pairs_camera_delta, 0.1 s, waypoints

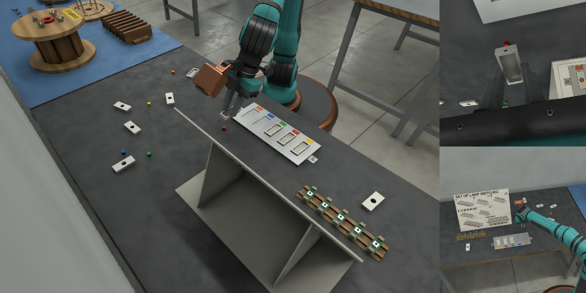R 30 -111 845, -30 76 58, 66 60 -45, 25. Base. Camera 636, -1 -67 -74

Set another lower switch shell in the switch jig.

position x=+85 y=-6 z=+26 rotation rx=+0.1 ry=-0.6 rz=-1.6 grip=-8 | base forward=+0 left=+0 turn_left=+0.0
